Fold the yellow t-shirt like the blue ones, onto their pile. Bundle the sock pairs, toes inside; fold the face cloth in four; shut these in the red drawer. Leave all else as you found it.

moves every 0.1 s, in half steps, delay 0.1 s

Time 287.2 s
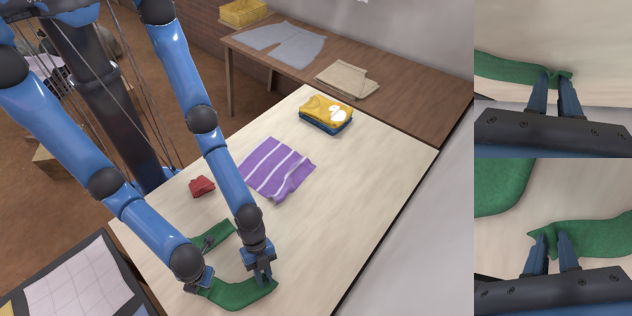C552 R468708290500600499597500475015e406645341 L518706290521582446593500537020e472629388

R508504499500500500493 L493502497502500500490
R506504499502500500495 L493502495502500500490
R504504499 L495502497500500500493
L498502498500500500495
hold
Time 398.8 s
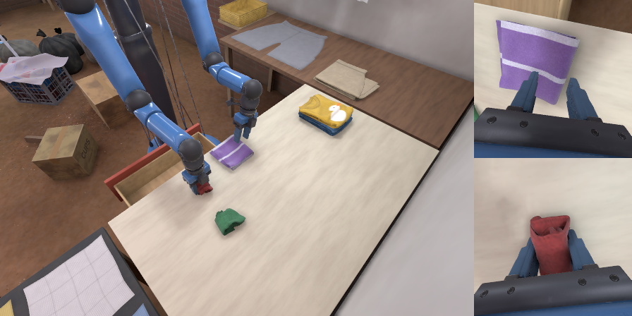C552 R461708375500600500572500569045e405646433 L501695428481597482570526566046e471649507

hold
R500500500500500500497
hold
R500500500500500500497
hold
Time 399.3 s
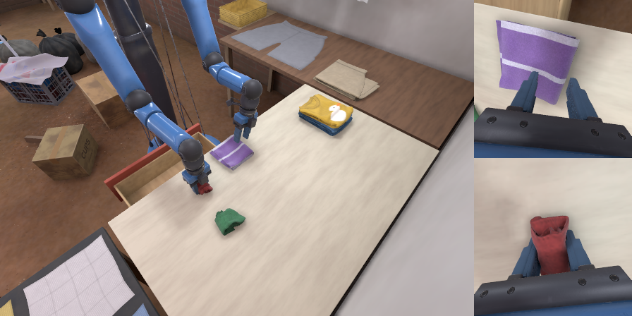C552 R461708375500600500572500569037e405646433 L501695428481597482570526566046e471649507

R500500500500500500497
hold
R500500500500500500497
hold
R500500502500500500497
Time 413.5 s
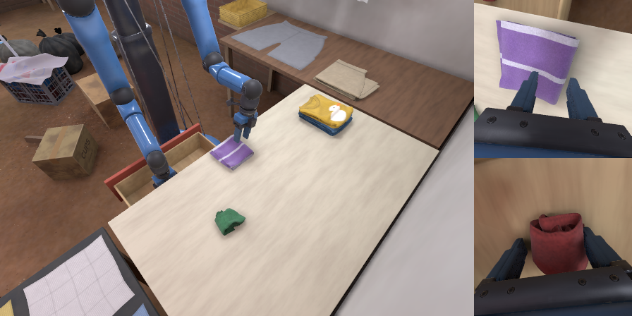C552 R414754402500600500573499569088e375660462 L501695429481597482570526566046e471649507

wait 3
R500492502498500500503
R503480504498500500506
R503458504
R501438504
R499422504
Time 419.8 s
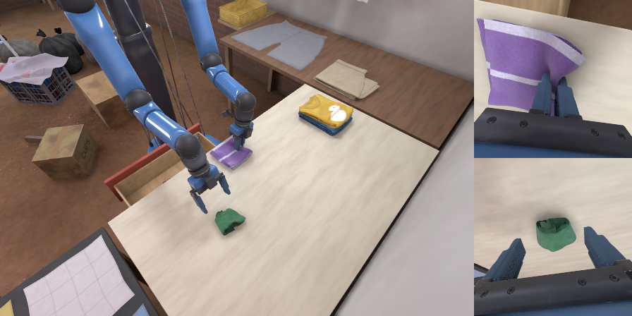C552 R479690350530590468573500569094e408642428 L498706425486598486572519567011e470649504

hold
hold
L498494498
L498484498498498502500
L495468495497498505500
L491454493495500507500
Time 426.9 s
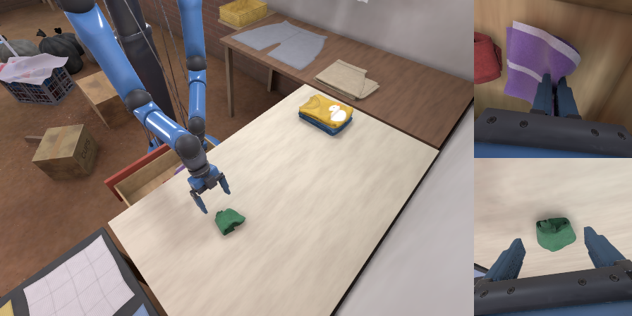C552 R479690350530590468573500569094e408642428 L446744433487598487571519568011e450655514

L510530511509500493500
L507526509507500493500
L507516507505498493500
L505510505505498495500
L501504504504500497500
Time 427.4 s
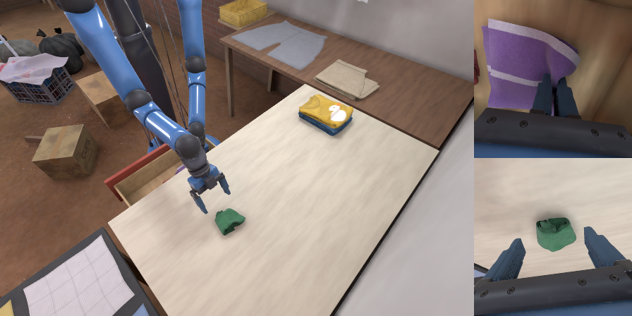C552 R479690350530590468573500569094e408642428 L448750435492599492572511569011e450654510

L500502502
hold
hold
L503502504502500498508
L503502506502500498518
L505502507
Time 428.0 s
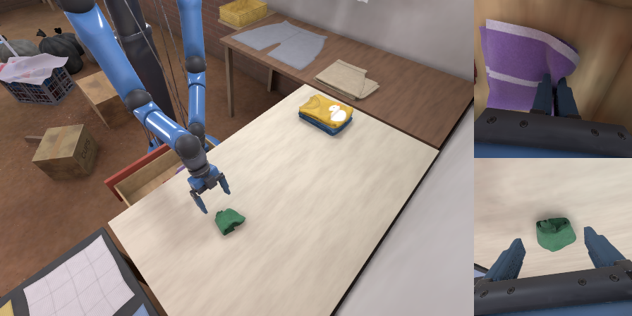C552 R479690350530590468573500569094e408642428 L448750435493599493572510569011e450654510

L509502509504500497526
L511502508503500495500
L509500509502500498504
L505500509502500498500
L503502506
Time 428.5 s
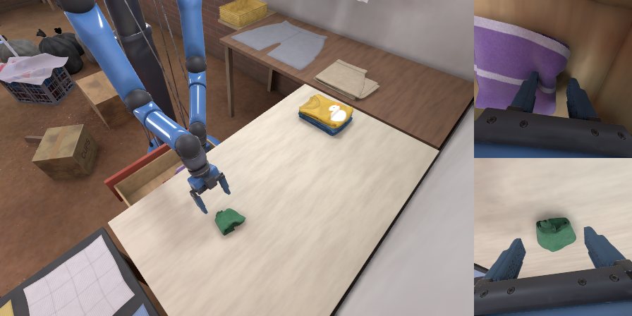C552 R479690350530590468573500569094e408642428 L450750437494600495572508569046e451654511

hold
L502500502
L502492502
L503482504
L502464502
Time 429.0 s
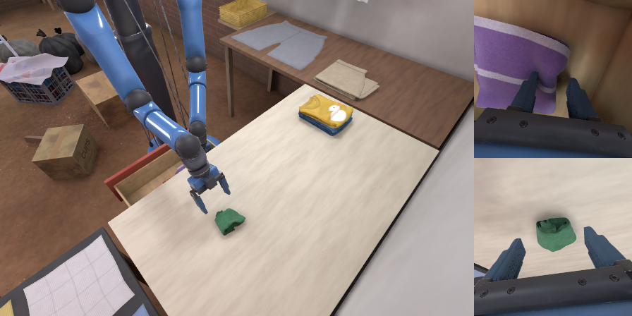C552 R479690350530590468573500569094e408642428 L451749438495600495572507569046e451654512

L500446500
L498432500498500502500
L498426500
L496430499498500502500
L493440497498500502500
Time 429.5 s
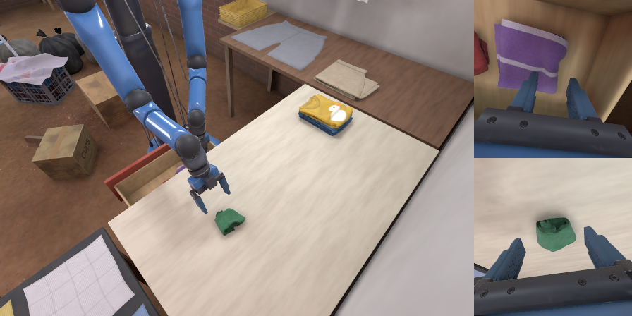C552 R479690350530590468573500569094e408642428 L451730438494600493572509569046e450657520

L493458497498500502500
L496474499
L498488500
hold
hold
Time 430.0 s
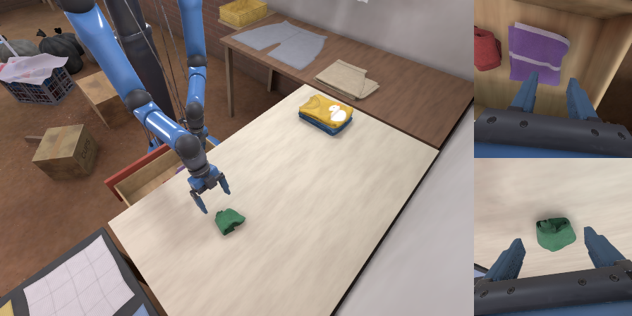C552 R479690350530590468573500569094e408642428 L450724438493599493572510569046e450657521

R504502497500500498500 L500488500
R507506493 L498474502
R514510486498500498500 L499458508498500498500
R519514481495500497500 L502442512495500497500
R521518481495500495500 L503434518495500497500
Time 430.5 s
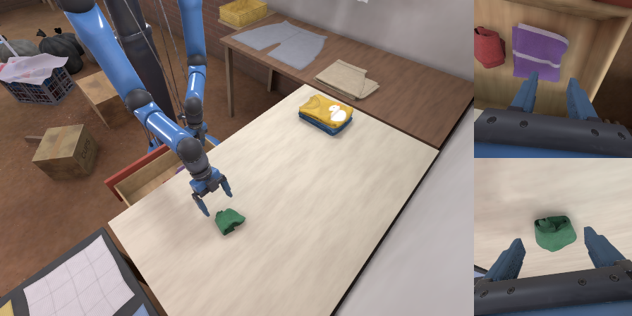C552 R482692348531589467573500569094e409641427 L450716439494599491572511568046e450658523

R521520481495500497500 L508436525497500494500
R517518481495500497500 L518446536497500492500
R514520486 L525456545497500492500
R511518490497500496500 L537462557499500492500
R509516493 L547468568499500492500
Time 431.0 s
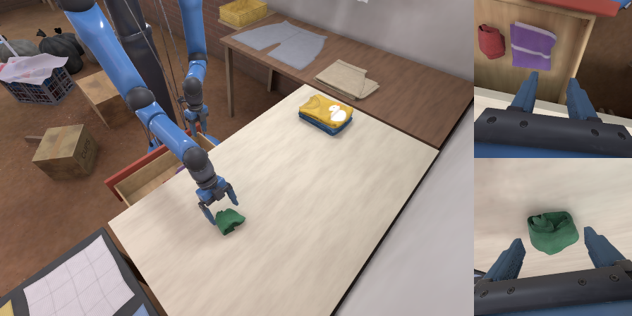C552 R486698343534587464572500569094e413636423 L454701448500599487573509568046e450659532

R507516493498500498500 L551476571499500492500
R509514491498500498500 L553484571498500490500
R507516493 L551494567501498492500
R507514493 L549500565501498494500
R505514493 L551500565501500494500
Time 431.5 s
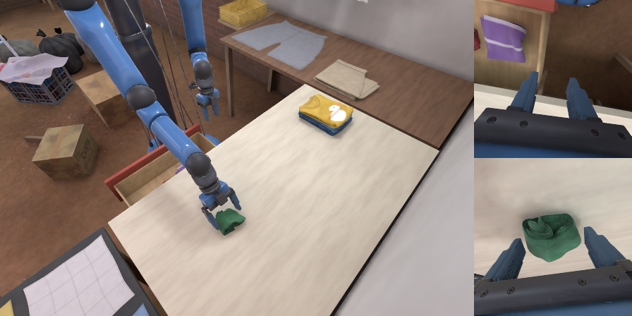C552 R489703340535586463572500569094e416631419 L470696469507599486573504568046e447659552

R505512495 L550500563503500493500
R504510497 L547500557
R502508498 L540500548501500496500
R500506498 L530502534501500496500
L517500520501498496500
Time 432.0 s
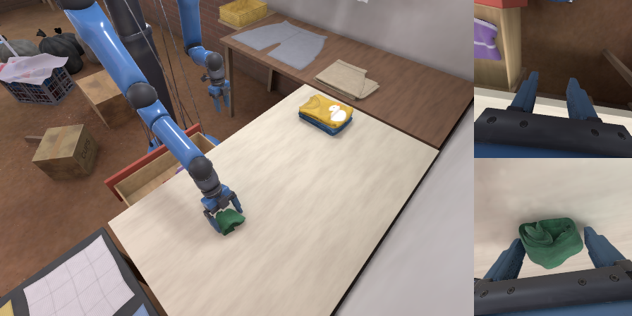C552 R490706339535586463572500569094e418628417 L481696483510599487573501568046e441658560

R502500498 L507500509
hold
hold
L500500500
R500498502500500500497
hold
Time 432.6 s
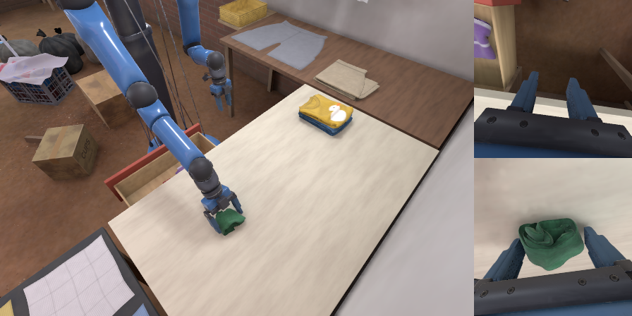C552 R490706339535586463572500569094e419627416 L483696485512598488572500569046e440657561

R500500500
hold
R500500500500500500497
hold
R498498500500500500497
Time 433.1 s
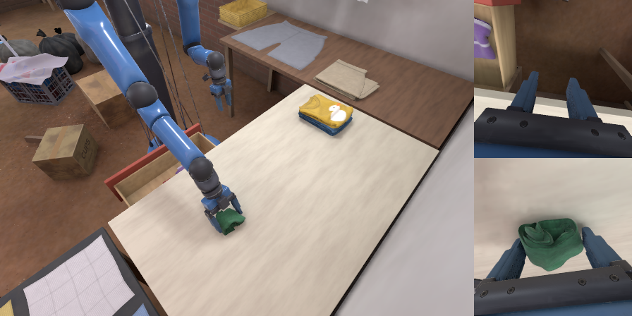C552 R490706339535586463572500569088e419627416 L483696485512598488572500569046e440657561

hold
R500500500500500500497
hold
R500498500500500500497
hold
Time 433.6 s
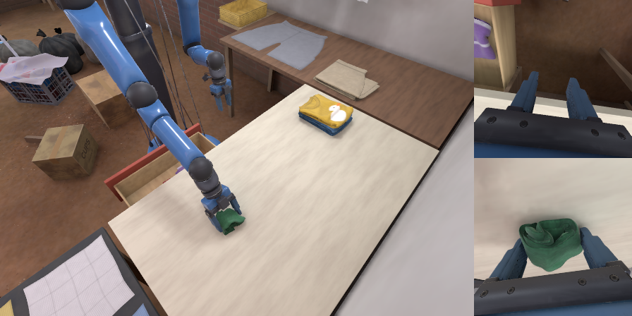C552 R490706339535586463572500569082e419627416 L483696485512598488572500569046e440657561

R500500500500500500497
hold
R500500500498500500497
hold
R500500500500500500497
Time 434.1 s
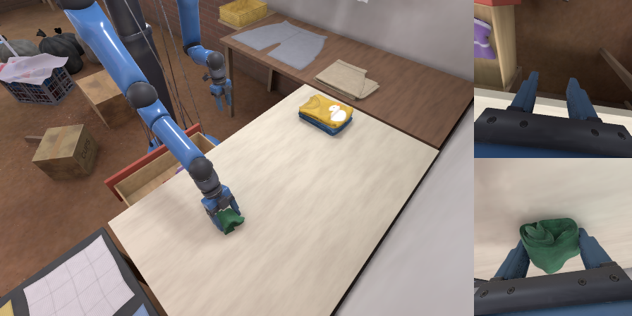C552 R490706339535586463572500569073e419627416 L483696485512598488572500569046e440657561

R500498500
R500498500500500500497
hold
R500500500500500500497
hold
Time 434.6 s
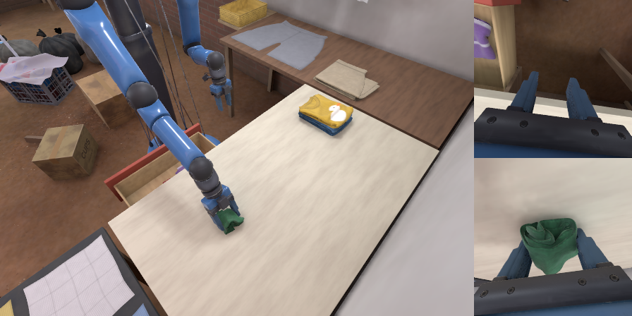C552 R490706339535586462572500569064e419627416 L483696485512598488572500569046e440657561

R498498500500500500497
hold
R500500500500500500497
hold
R500500502500500500497
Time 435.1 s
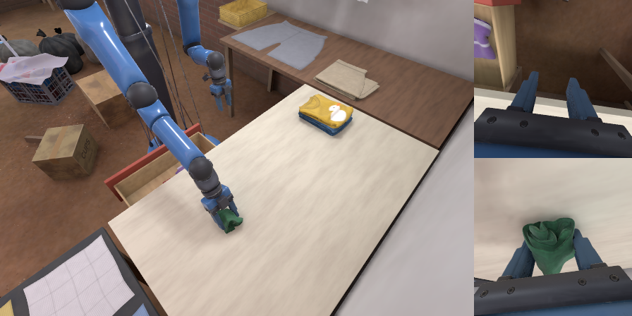C552 R490706339535586462572500569058e419627416 L483696485512598488572500569046e440657561

hold
R500500500500500500497
hold
R500498500500500500497
hold
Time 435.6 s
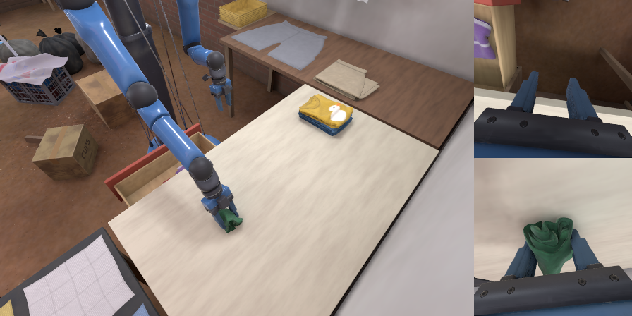C552 R490706339535586463572500569052e419627416 L483696485512598488572500569046e440657561

R500500500500500500497
hold
R500500500500500500497
hold
R500500500500500500497
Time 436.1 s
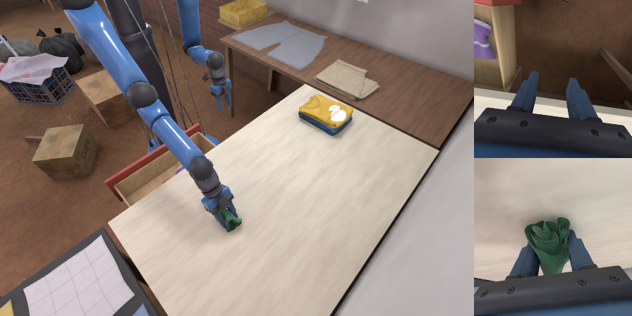C552 R490706339535586463572500569043e419627416 L483696485512598488572500569046e440657561

hold
R498498500500500500497
hold
R500500500500500500497
hold
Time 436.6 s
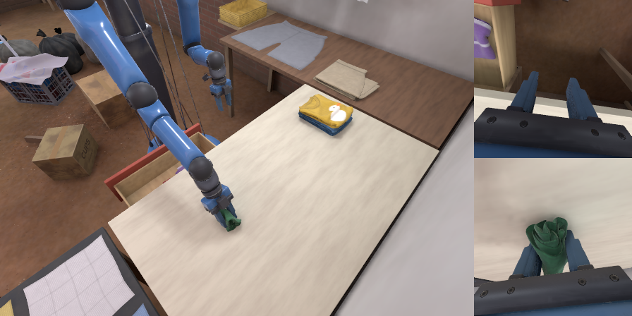C552 R490706339535586463572500569035e419627416 L483696485512598488572500569046e440657561

R500500500500500500497
hold
R500500500500500500497
hold
R500500500500500500497
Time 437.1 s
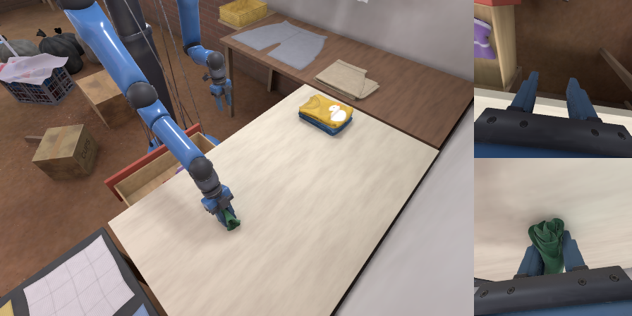C552 R490706339535586463572500569030e419627416 L483696485512598488572500569046e440657561

hold
R500500500500500500497
hold
R500500502500500500497
hold
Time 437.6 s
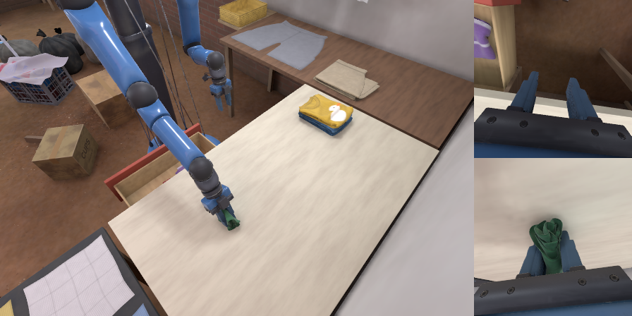C552 R490706339535586463572500569023e419627416 L483696485512598488572500569046e440657561

R500500500500500500497
hold
hold
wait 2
R498490502
R494476503
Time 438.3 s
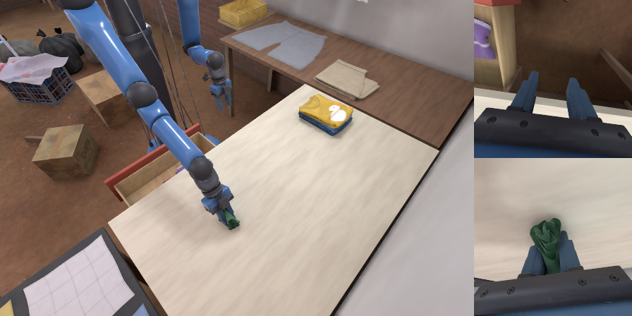C552 R490706339535586463572500569022e418628417 L483696485512598488572500569046e440657561

R489460508502500502497
R482450513
R467458523505500503500
R452470530505500505500
R437478536505500505500
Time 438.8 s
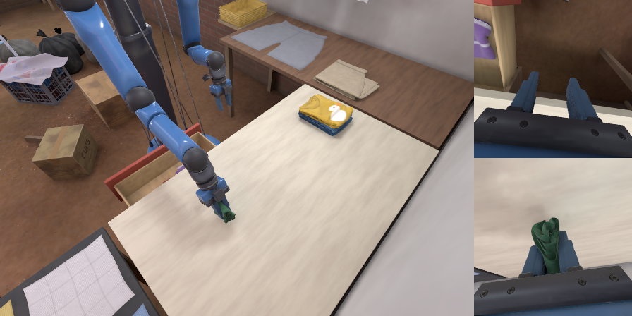C552 R484695343533587465572500569021e410639424 L483696485512599488572500569046e440657561

R421484540507500505500
R413490542507500505500
R410492544505500505500
R411496542505500505500
R415498539507500507500
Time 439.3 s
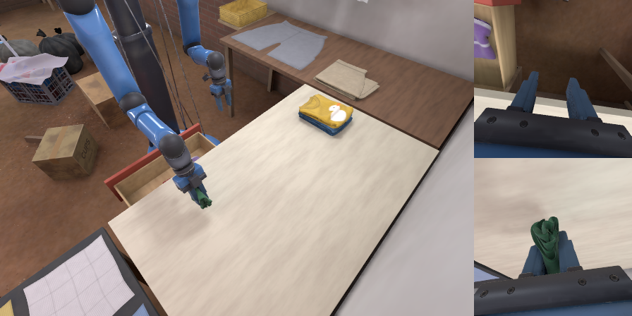C552 R464691354530590469572500569021e398649435 L483696484512599488572500569046e440657561

R418500535507502507500
R418502533507500505500
R418502533507500505500
R416502533505500507500
R418502533505500507500
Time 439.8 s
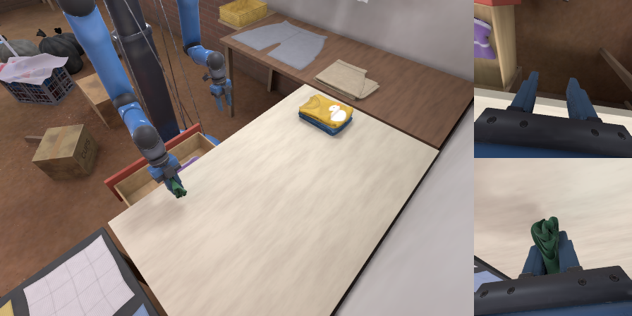C552 R438691365525593474573500569021e383657448 L483696484512599488572500569046e440657561

R418502533507500505500
R420502535507500505500
R421504537505500507500
R417512541505500507500
R416522545507500507500
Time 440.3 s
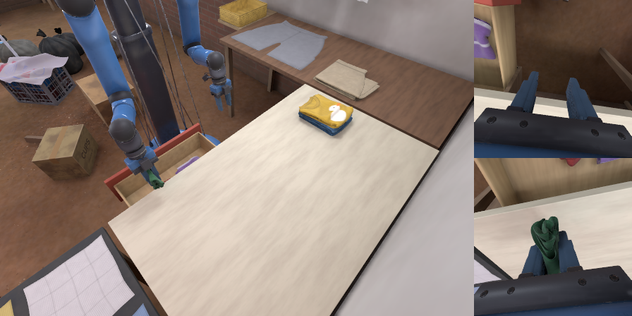C552 R418691374520596479572500569021e376659457 L483696484512599488572500569046e440657561

R427534542507502507500
R444542531505502505500
R463558520503500504500
R479574511503500504500
R491584505
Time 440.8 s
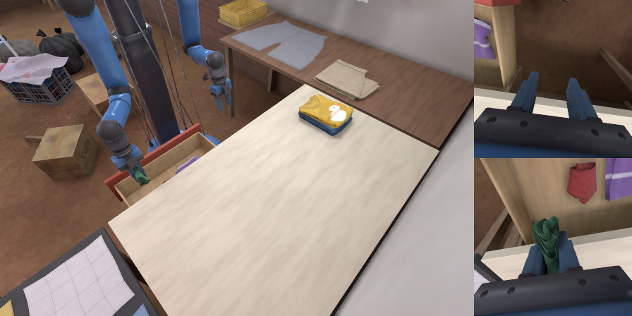C552 R400702384516597484573500569021e371660469 L483696485512598488572500569046e440657561

R494590503
R498590500
R503582495
R507572493
R507562495498500498500
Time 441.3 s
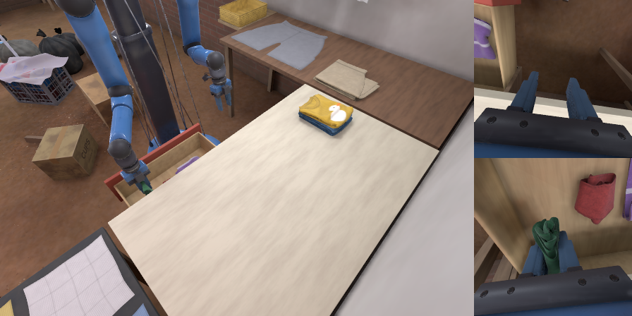C552 R400729384515598485573500569021e371660469 L483696485512598488572500569046e440657561

R505544495
R503526495
R502510498
hold
hold
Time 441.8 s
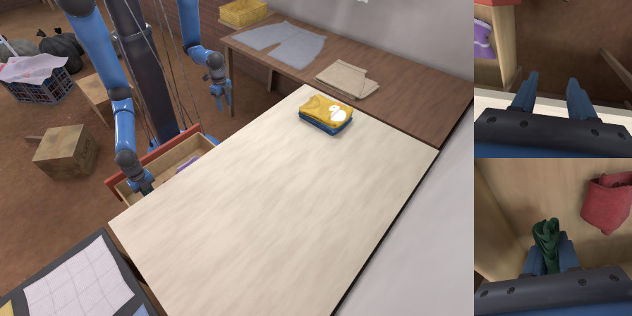C552 R401737383515597484573500569021e372660467 L483696485512598488572500569046e440657561

R502504500
R502512498498500498500
R503520495
R505528493497500496500
R507534491495500495500
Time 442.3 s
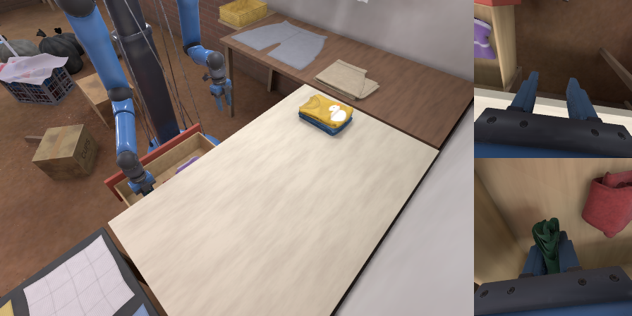C552 R401741382516597482573500569021e372660466 L483696485512598488572500569046e440657561

R507538491495500497500
R502536490495500497500
R498532490
R497520492498500498500
R497512494
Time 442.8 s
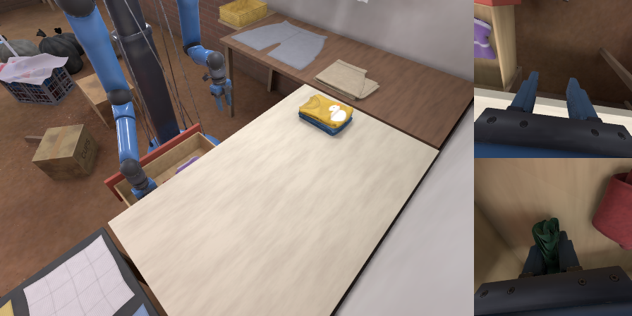C552 R402751379520596479573500569021e373660462 L483696485512598488572500569046e440657561

hold
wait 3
R500502500500500500514
hold
hold
hold
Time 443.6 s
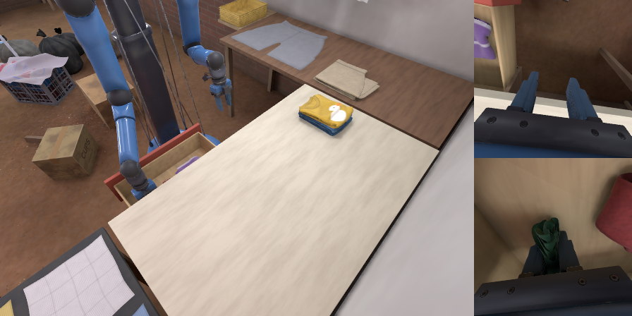C552 R402752379520596479573500569028e373660461 L483696485512598488572500569046e440657561

hold
hold
R500498500500500500525
hold
hold
hold
